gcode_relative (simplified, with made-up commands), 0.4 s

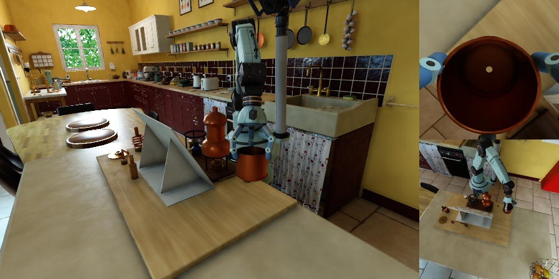R 367 466 191, 23 27 -93, 33 -93 -18, 91, tips 0 -54 147, 47 27 147, -46 26 147. Base. Camera 815 935 477, -50 -79 -34, -84 55 -4

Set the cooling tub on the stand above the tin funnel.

G91 G1 X41.7 Y-55.6 Z53.6 A-0.6 B0.2 C-6.1 S76.4
